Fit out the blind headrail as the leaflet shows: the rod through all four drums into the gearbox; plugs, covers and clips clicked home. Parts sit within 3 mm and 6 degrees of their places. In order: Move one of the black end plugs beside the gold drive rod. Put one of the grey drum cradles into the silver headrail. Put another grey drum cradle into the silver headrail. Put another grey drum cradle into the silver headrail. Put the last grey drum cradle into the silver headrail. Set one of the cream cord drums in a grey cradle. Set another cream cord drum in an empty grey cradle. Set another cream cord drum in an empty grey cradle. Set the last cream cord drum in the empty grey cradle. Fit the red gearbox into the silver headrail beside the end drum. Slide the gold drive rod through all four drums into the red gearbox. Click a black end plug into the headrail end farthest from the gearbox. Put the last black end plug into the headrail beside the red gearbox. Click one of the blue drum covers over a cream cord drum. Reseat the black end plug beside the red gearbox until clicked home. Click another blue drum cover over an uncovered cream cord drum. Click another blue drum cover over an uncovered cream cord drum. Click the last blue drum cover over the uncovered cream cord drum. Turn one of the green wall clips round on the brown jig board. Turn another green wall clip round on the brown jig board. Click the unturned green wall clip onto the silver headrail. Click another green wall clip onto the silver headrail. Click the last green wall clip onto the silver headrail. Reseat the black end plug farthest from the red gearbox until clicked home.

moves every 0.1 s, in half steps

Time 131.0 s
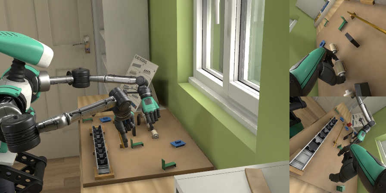C517 R474634555515599503482500598044t515506625i515587625m506544574r490540566l479539560e405596487 L499659650515599503480500598034t515488625i515422626m506457573r490460566l479461559e410607694

Lt501488499i501511499m500500497l501500497
Lt501487498i501512498m500500497r500500497
Lt500487499m500500497r500500497l501499497
Li501513498m500500497
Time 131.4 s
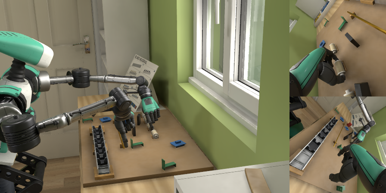C517 R474634555515599503482500598044t515506625i515587625m506544574r490540566l479539560e405596487 L499659651515599503480500598032t515487624i515422625m506457569r490460561l479460555e410607694

Lt500488499m500500497r500500497l500500498
L500492500m500500497r500500497l500500498
L500480500
L499466498m500500497r500499498l500499498
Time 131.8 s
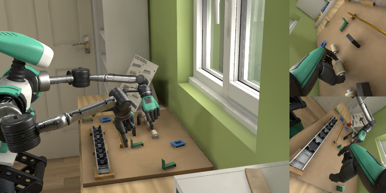C517 R474634555515599503482500598044t515506625i515587625m506544574r490540566l479539560e405596487 L499656651515599503480500598032t515487624i515423625m506457566r490460559l479460553e410606694

L495454497
L485444484503500500500
L470434465504500502500m500499499r499499499l500499499e490460516
L451442442504500502500e488458520
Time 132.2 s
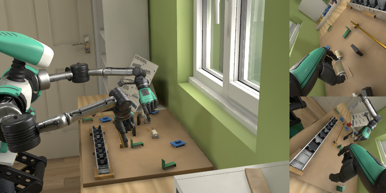C517 R474634555515599503482500598044t515506625i515587625m506544574r490540566l479539560e405596487 L495644646514599505480498598033t515487624i515423625m506456564r490459557l478459551e409601696

L434462422506500501500
L421482410507502502500m500499499r500499499
L417492405507502502500
L417496405505500503500e498470497
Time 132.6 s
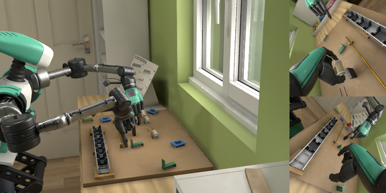C517 R474634555515599503482500598044t515506625i515587625m506544574r490540566l479539560e405596487 L478641627514599510481493598033t515487624i515423625m506455563r490458556l478458551e406595700

L417500405505500503500
L417498405507500502500
L417500405507500502500
L418498406507500502500e517468461
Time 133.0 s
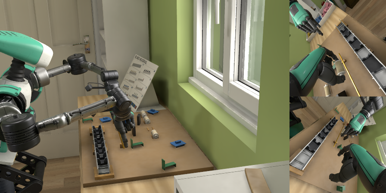C517 R474634555515599503482500598044t515506625i515587625m506544574r490540566l479539560e405595487 L461641607512598515480487597033t515487624i515423625m506455563r490458556l478458551e407589696

L420500408505500503500e518466455
L426506416504500502500e517470454
L440518430504500502500
L458528454
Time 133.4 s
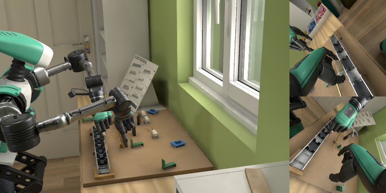C517 R473634555515599503482500598044t515506625i515587625m506544574r490540566l479539560e405595487 L447643591511597519480483597033t515487624i515423625m506455563r490458556l478458551e411583686

L479536476503502500500
L493528491
L498514497500500500500
hold
